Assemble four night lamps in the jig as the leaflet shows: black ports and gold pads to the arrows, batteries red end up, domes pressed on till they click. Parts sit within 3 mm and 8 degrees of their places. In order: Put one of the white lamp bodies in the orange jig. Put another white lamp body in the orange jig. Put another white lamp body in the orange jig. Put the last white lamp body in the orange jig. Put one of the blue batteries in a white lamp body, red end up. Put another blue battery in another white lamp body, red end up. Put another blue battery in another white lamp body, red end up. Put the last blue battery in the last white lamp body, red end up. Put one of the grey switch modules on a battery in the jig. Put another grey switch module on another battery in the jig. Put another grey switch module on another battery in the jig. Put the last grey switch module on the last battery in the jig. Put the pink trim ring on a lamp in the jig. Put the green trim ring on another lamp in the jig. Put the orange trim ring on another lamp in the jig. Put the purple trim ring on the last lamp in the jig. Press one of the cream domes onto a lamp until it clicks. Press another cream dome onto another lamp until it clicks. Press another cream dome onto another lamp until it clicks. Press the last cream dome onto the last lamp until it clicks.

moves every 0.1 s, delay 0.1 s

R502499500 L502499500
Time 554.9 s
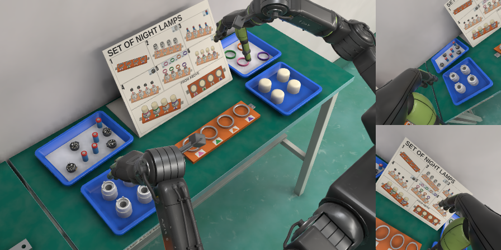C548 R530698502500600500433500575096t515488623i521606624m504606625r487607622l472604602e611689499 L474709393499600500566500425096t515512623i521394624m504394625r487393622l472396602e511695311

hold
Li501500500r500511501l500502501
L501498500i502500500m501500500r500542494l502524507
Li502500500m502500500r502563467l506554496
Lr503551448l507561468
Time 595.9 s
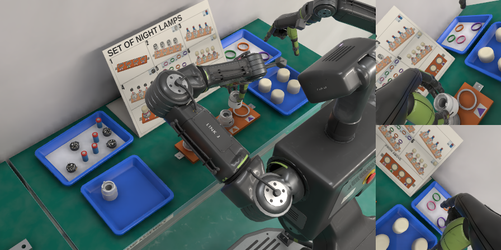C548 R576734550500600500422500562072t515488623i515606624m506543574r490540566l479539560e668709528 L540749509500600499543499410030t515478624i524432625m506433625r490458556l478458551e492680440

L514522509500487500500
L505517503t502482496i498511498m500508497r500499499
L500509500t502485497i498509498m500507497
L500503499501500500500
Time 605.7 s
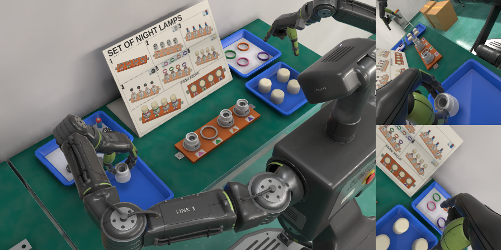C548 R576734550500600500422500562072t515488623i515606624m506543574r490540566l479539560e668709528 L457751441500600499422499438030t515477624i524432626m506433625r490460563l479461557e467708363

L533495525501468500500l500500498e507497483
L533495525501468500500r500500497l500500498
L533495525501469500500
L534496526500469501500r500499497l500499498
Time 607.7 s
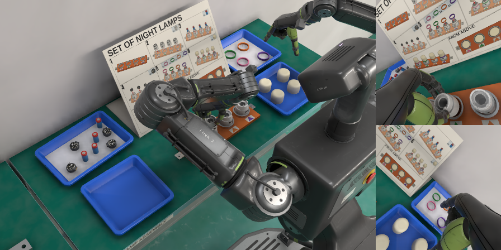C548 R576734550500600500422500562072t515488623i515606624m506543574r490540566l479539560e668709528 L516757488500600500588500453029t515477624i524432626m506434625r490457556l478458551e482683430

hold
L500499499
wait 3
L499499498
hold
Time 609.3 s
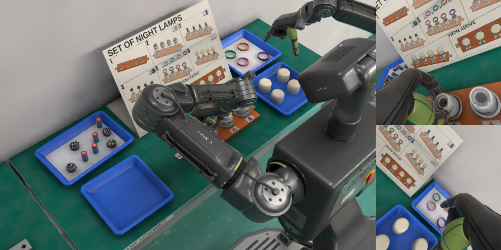C548 R576734550500600500422500562072t515488623i515606624m506543574r490540566l479539560e668709528 L515761487500600503588501453029t515477624i524432626m506434625r490457556l478458551e481685430

L500502499
L500501499
hold
hold
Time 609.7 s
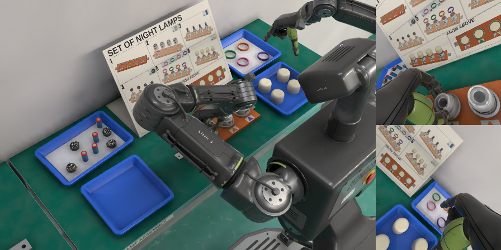C548 R576734550500600500422500562072t515488623i515606624m506543574r490540566l479539560e668709528 L515762487500600503588501453029t515477624i524432626m506434625r490457556l478458551e481686431

Lt501489498i499507498m500505498
L500500498t500501500i500501500m500501500
Lt500502500i500498500m500498500
L499498499t500503500i500495500m500495500
L500493499t500509500i500487500m500487500r500501502l500501501
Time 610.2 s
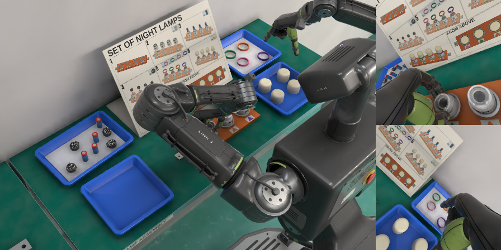C548 R576734550500600500422500562072t515488623i515606624m506543574r490540566l479539560e668709528 L515762487500600503588501453034t515480624i524431626m506432625r490457556l478458551e481686431

L500485499t500518500i500481500m500480500r500503503l500500503
L499475499t500512500i500485499m500484500r500502506l500501504
L498468499i500493499r500501504l501503504
L493462498m500498500r500500503l501502505e500481483
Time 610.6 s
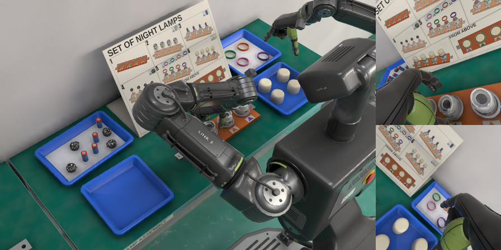C548 R576734550500600500422500562072t515488623i515606624m506543574r490540566l479539560e668709528 L515754487500600503588501453067t515495625i524412625m506413625r490460560l478459554e481681427

L487461497r500500502e498481478
L480470496r500500502
L477484496r500500502l500500502
L483498497r500500502
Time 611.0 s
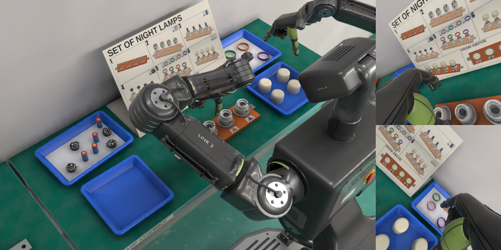C548 R576734550500600500422500562072t515488623i515606624m506543574r490540566l479539560e668709528 L509741486500600503588501453067t515495624i524412625m506412625r490460563l479461558e478677417

L492507498r500500502
L498507499
hold
hold
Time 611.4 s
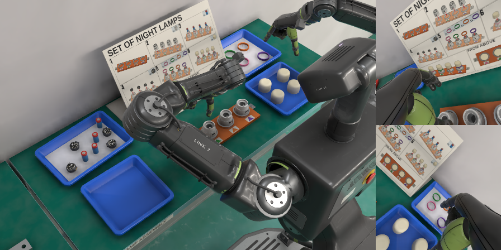C548 R576734550500600500422500562072t515488623i515606624m506543574r490540566l479539560e668709528 L505742486500600503588501453067t515495624i524412625m506412625r490460565l478461560e477678417

hold
hold
Lt500502500i499497501m499505499
Lt500507501i496491501m499522490
Lt500513500i493486500m499537472
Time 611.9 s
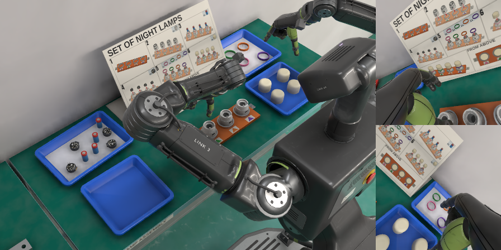C548 R576734550500600500422500562072t515488623i515606624m506543574r490540566l479539560e668709528 L505742486500600503588501453068t515497625i523408626m506420623r490460566l478461560e477678417

Lt500514499i493487498m500536460
Lt500510498i495492498m502521462
hold
Lm500501491
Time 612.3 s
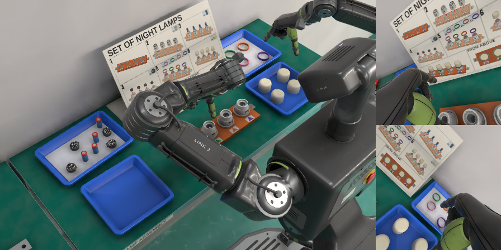C548 R576734550500600500422500562072t515488623i515606624m506543574r490540566l479539560e668709528 L505742486500600503588501453071t515512623i515395624m506456578r490460566l478461560e477678417

Lm500500497
L499499499t501495501i500505501
L492500498t501489501i500512501
L483501497500501500500t500485501i500512501
L471503496500504500500t500487500i500509499
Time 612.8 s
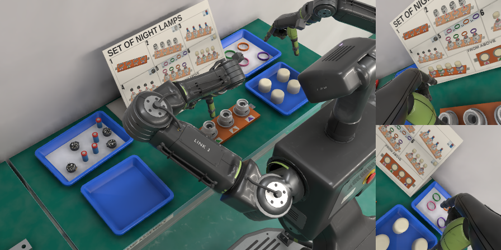C548 R576734550500600500422500562072t515488623i515606624m506543574r490540566l479539560e668709528 L503743486500600503588501453058t516504624i515405626m506456575r490460566l478461560e476679414

L460505496500507500500t500488500i500509499
L453506496500509500500t500487500i500511500e485515466
L450505495500510500500t500494500i500507500e487515464
L449505495500510500500t500496500i500505500e488518466
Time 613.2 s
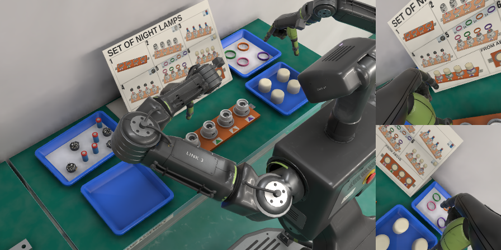C548 R576734550500600500422500562072t515488623i515606624m506543574r490540566l479539560e668709528 L486745485501600502582501443036t515488624i515417625m506456575r490460566l478461560e469686400

L448506495500510500500t500498500i500504500e491517471
L449506495500511501500t500497500
L449506495500511501500t500499500i500503500m500500499
L449506495500511501500t500491499i500510499m500500497r500499499l501500498
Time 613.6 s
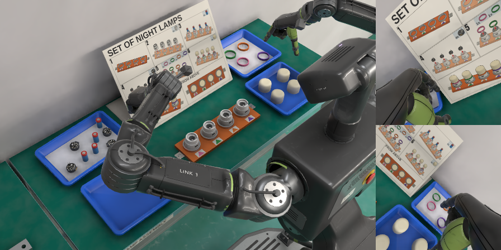C548 R576734550500600500422500562072t515488623i515606624m506543574r490540566l479539560e668709528 L463748483501600501572500431031t515485624i515422625m506456575r490460566l478461560e466693389

L449505495500511500500t500497500i500504500m500500499r500499500l501500500
L449506496500510500500t500501500i500498500m500500501r500500501
L450508496500510501500l500500501e498510499
L455511496501509501500e498510502
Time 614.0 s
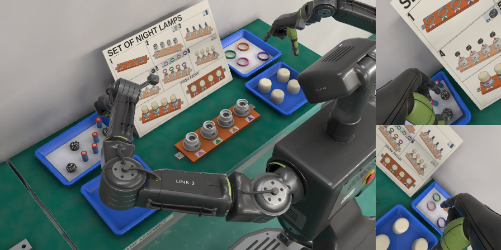C548 R576734550500600500422500562072t515488623i515606624m506543574r490540566l479539560e668709528 L441751482501600500561499421027t515482624i515425625m506456574r490460566l479461560e464699387

L462513496501507501500t500501500e498510504
L475513497500504501500e498509506
L487511498
L496506499
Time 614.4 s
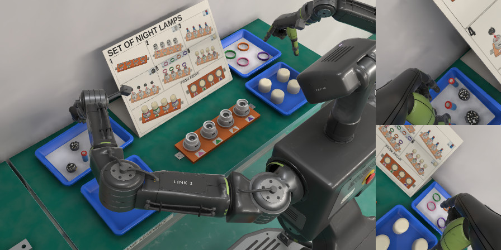C548 R576734550500600500422500562072t515488623i515606624m506543574r490540566l479539560e668709528 L426757481501600500553500415029t515484624i515423625m506456574r490460566l479461560e464702389

hold
hold
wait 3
L501499500
L501498500
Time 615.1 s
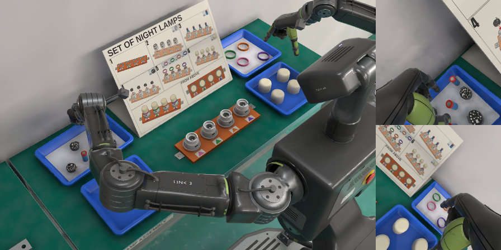C548 R576734550500600500422500562072t515488623i515606624m506543574r490540566l479539560e668709528 L426758481500600500554500416029t515484624i515423625m506456574r490460566l479461560e463703389

hold
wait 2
L502502499500501500500t500495500i500504500
L503506500
L502510499t500495500i500504500
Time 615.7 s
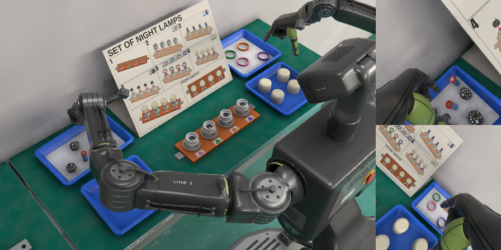C548 R576734550500600500422500562072t515488623i515606624m506543574r490540566l479539560e668709528 L426759481500600500553500415026t515482624i515425625m506456574r490460566l479461560e463703389

L502511499t500496500i500504500
L501512499t500496500i500504500
L500510499t500496500i500504500
L500508499t500496500i500504500
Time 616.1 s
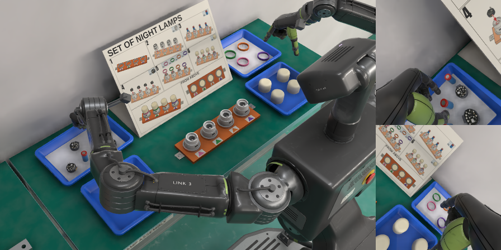C548 R576734550500600500422500562072t515488623i515606624m506543574r490540566l479539560e668709528 L426764481500600500553500415019t515477624i516429625m506456574r490460566l479461560e463705389

L500505499t500496500i500504500
Lt500496500i500504500
Lt500496500i500504500
Lt500496500i500504500
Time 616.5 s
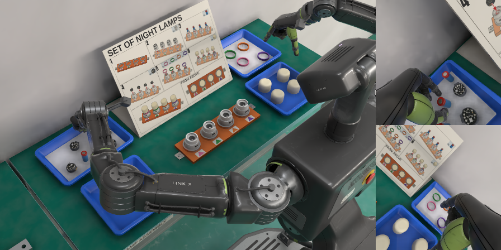C548 R576734550500600500422500562072t515488623i515606624m506543574r490540566l479539560e668709528 L426766481500600500553500415012t515472624i516434625m506456574r490460566l479461560e463706389

L501497499t500496500i500504500
L501491499t500496500i500504500
L501483500t500496500i500505500
L505472500500502500500t500499500i500502500
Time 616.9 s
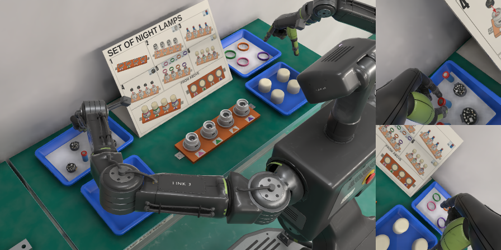C548 R576734550500600500422500562072t515488623i515606624m506543574r490540566l479539560e668709528 L426764481500600500553500415006t516468625i516438626m506456574r490460566l479461560e463705389

L512465501500504500500t500495498i500505498m500500499r500500499l500500499
L526468502500509500500t500490497i501509497m500500497r500500497l500500497e503485493
L540476504500513500500t501488496i502511496l501500497
L548485504500515500500m500500497r500500497
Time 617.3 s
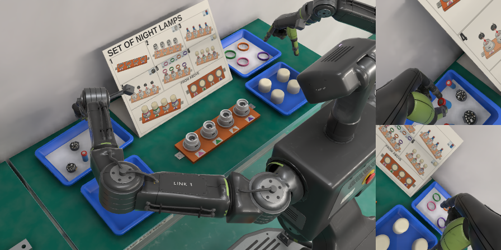C548 R576734550500600500422500562072t515488623i515606624m506543574r490540566l479539560e668709528 L434751482500600500544500410005t515468624i515439625m506456573r490460564l479461558e464700386

L550492504500515500500m500500497r500500497l501499497
L551495505500515499500t501489497m500500497
L551497505500515499500m500500497r500500497l500500498
L551498505500515499500m500500497r500500497l500500498e501495504
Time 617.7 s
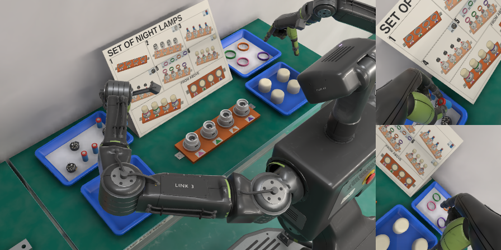C548 R576734550500600500422500562072t515488623i515606624m506543574r490540566l479539560e668709528 L456748484500600500523500403004t515467624i516439625m506456569r490460561l479460555e464699385

L551497506500515500500e501493507
L551496507500515500500t502489497m500500497r500499497l500499498e501494511
L550497508500515499500e501495515
L550497510500515499500m500500497l500499498
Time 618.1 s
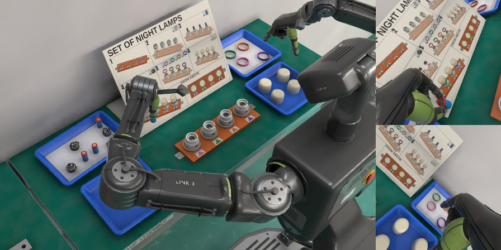C548 R576734550500600500422500562072t515488623i515606624m506543574r490540566l479539560e668709528 L478747487499600500501500400004t515467624i516439625m506456566r491459558l479460552e465696389

L549497511500514499500r499499499
L550497512500515499500
L549497514500515500500
L548497516501515500500m500499499r500498499l500499500e507493533
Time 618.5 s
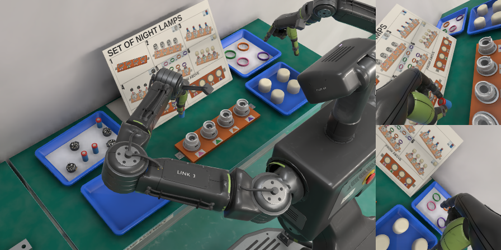C548 R576734550500600500422500562072t515488623i515606624m506543574r490540566l479539560e668709528 L499746492500600500479500402004t515467624i516439625m506456564r490459556l478459551e466695400

L548497517501515499500e509493535
L547496518500515499500
L546497519500515500500
L546498520501515500500
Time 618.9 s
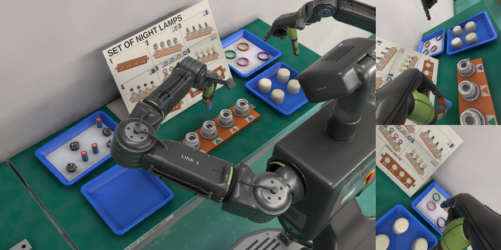C548 R576734550500600500422500562072t515488623i515606624m506543574r490540566l479539560e668709528 L520745500500600499457499410005t515467624i516439625m506455563r490457556l478458551e471693417

L545499520501514500500e518501539
L540503517500512499500e518502535
L535506515501509499500
L523508510501505500500
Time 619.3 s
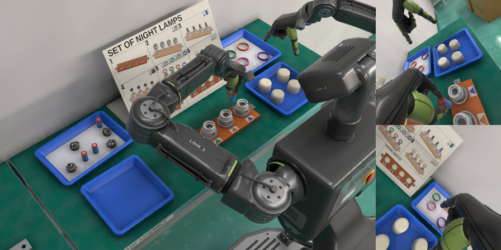C548 R576734550500600500422500562072t515488623i515606624m506543574r490540566l479539560e668709528 L539747509500600499440499420005t515467624i516439625m506455563r490457556l478458551e478694432

L512510504
L505506501
hold
Lt503488497i501510497
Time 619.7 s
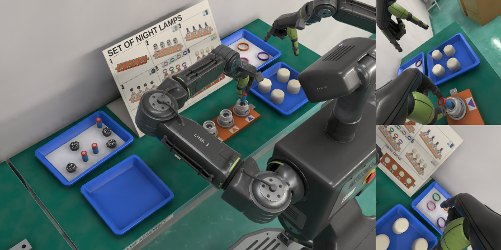C548 R576734550500600500422500562072t515488623i515606624m506543574r490540566l479539560e668709528 L544750512500600500438500422005t515467624i516439625m506455563r490457556l478458551e480695435

hold
hold
hold
L499499498
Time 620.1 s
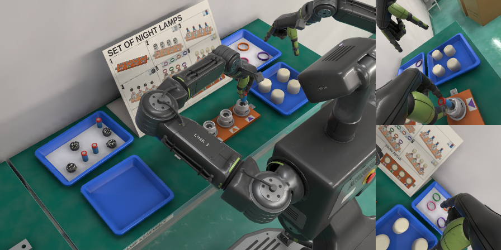C548 R576734550500600500422500562072t515488623i515606624m506543574r490540566l479539560e668709528 L544750512500600500438500421005t516467624i516439625m506455563r490457556l478458551e480695435

hold
L499499498
hold
hold
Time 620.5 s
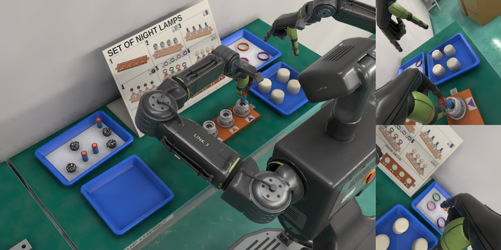C548 R576734550500600500422500562072t515488623i515606624m506543574r490540566l479539560e668709528 L544750511500600500438500421005t516467624i516439625m506455563r490457556l478458551e480695435

hold
L500501500t501489497
L499504501
L499507501
L500508499
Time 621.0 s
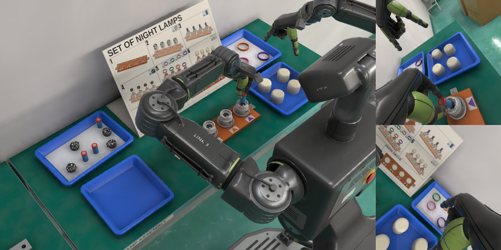C548 R576734550500600500422500562072t515488623i515606624m506543574r490540566l479539560e668709528 L543752512500600500438500421005t516467624i516439625m506455563r490457556l478458551e480696435

L501509499
L500509499
L500509498
L500508498
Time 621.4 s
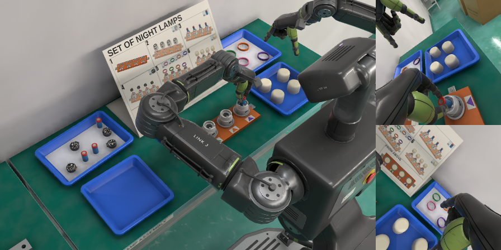C548 R576734550500600500422500562072t515488623i515606624m506543574r490540566l479539560e668709528 L544756512500600500438500421005t516467624i516439625m506455563r490457556l478458551e480699436

L500505499
L500503499
hold
hold
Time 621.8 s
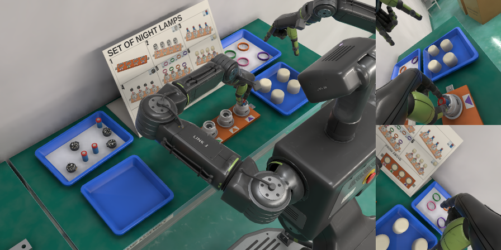C548 R576734550500600500422500562072t515488623i515606624m506543574r490540566l479539560e668709528 L544759512500600500438500421005t516467624i516439625m506455563r490457556l478458551e480700436

hold
L500499499t500494498i501506498
Lt500499500i500501500
Lt500502500i500498500
L500497498t501504500i500496500
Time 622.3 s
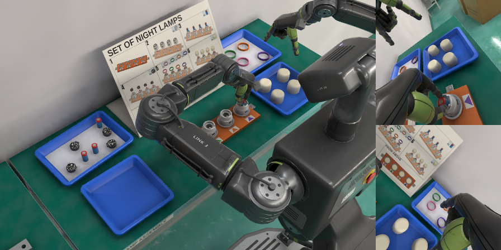C548 R576734550500600500422500562072t515488623i515606624m506543574r490540566l479539560e668709528 L544759512500600500438500421007t516468625i516438626m506455563r490457556l478458551e480700436

L499491498t500511500i500490500m500500502r500501502l500501501e501494499
L496484496t499516500i499485500m500499504r500504503l501502505e499490495
L485483487500498500500t499512500i500489500m500501506r500501505l500501503e491491483
L474485478500496500500m500500506r500501503l501501506e483493471
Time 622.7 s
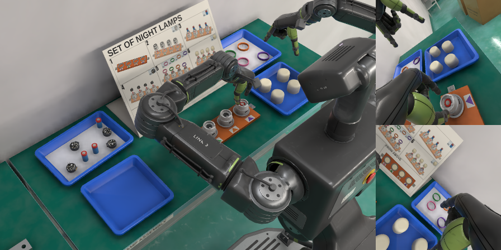C548 R576734550500600500422500562072t515488623i515606624m506543574r490540566l479539560e668709528 L541754510500600500439500421028t515482625i515424626m506455567r490460559l478460554e478697433

L464489471500495500500i500499500m500501505r500499505e479496462
L461494468500494500500m500501505l501501504e479499457
L459498466500493500500r500499503e481502454
L460499467500494500500r500500502e484505454
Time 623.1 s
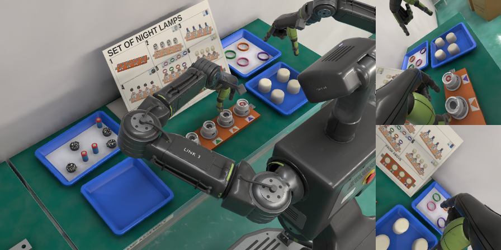C548 R576734550500600500422500562072t515488623i515606624m506543574r490540566l479539560e668709528 L525751497500600501446500416029t515484625i515423626m506456573r490459564l479461559e469696414

L460499467499494500500m500500501e486506452
L460500467499494500500e490507453
L460500467499494500500r500501501e493508453
L459500467500493500500e496510452
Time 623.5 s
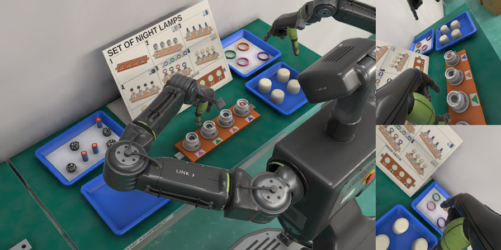C548 R576734550500600500422500562072t515488623i515606624m506543574r490540566l479539560e668709528 L507751483500600500455500411029t515484625i515423626m506456574r490459565l479461559e464699393

L458500469500493500500e499511455
L457500471499494500500e502509461
L456500474499494500500e504508466
L454499477500493500500
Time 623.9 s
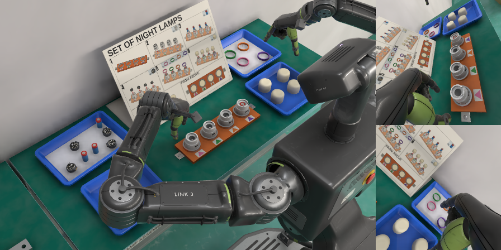C548 R576734550500600500422500562072t515488623i515606624m506543574r490540566l479539560e668709528 L488751471501600500464500407029t515484625i515423626m506456574r490460566l479461559e465704375

L452499481500493500500
L450500487500494501500
L449501495499494501500
L450501504499493500500
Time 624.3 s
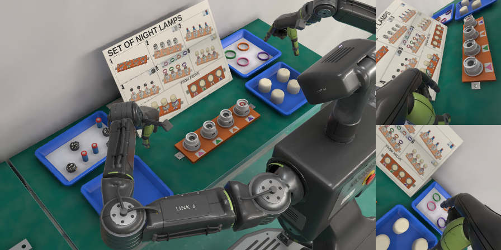C548 R576734550500600500422500562072t515488623i515606624m506543574r490540566l479539560e668710528 L466752465500600500473500404029t515484625i515423626m506456574r490460566l479461559e466707369

L453500515500493500500e495497521
L455500523500493501500e494496530
L459500531500493501500e494497539
L464500535500494501500e496498543
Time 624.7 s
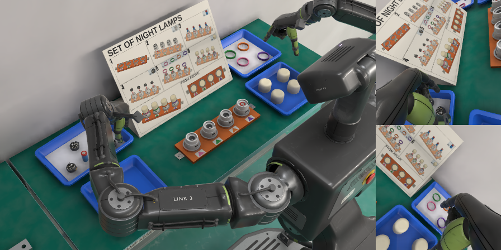C548 R576734550500600500422500562072t515488623i515606624m506543574r490540566l479539560e668709528 L447752475501600500483500401029t515484625i515423626m506456574r490460566l479461559e463706381

L466500538500494501500e498499549
L466502538500493501500e502500550
L469506535501494501500
L474508529501495501500
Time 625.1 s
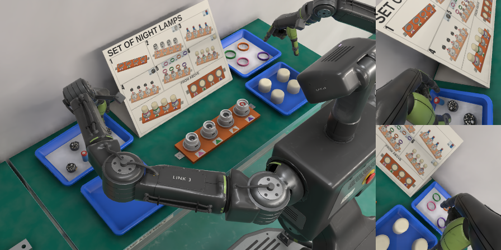C548 R576734550500600500422500562072t515488623i515606624m506543574r490540566l479539560e668709528 L432753491501600500492500400029t515484625i515423626m506456574r490460566l479461559e464707402

L483510519
L491510511
L497506504
hold
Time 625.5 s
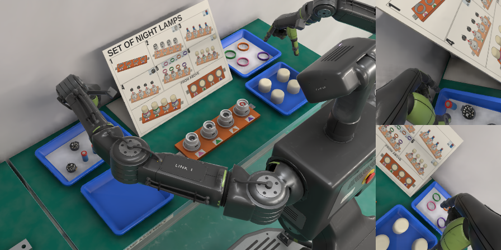C548 R576734550500600500422500562072t515488623i515606624m506543574r490540566l479539560e668709528 L427758497501600500494500400029t515484625i515423626m506456574r490460566l479461559e466710412

L500499499
hold
Lt500495500i500505500
L501502499500500501500
L501506499t500495500i500505500
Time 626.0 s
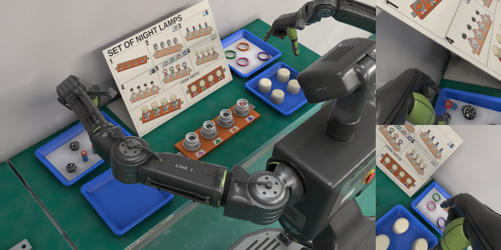C548 R576734550500600500422500562072t515488623i515606624m506543574r490540566l479539560e668709528 L427758497500600500494500400024t515481625i515426626m506456574r490460566l479461559e466710412

L500509499t500495500i500505500
L500511499t500495500i500505500
L501512499t500495500i500506500
L501510499t500495500i500506500
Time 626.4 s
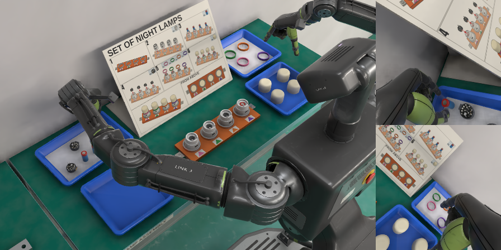C548 R576734550500600500422500562072t515488623i515606624m506543574r490540566l479539560e668709528 L427763497500600500494500400016t516475625i515432626m506456574r490460566l479461559e466713411

L501507499t499495500i500506500
L501505499t499495500i500506500
Lt499495500i500506500
Lt500495500i501506500
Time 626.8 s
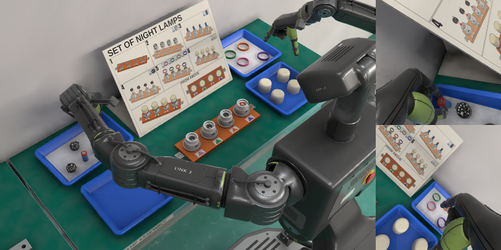C548 R576734550500600500422500562072t515488623i515606624m506543574r490540566l479539560e668709528 L427766496500600500494500400007t515470625i515439626m506456574r490460566l479461559e466714411

Lt500498499i500503499
L500498499t501494498i501507498m500500499r500500499
L500491499t501489496i501510496m500500497r500500497l500500497
L501481499t501487496i502512496
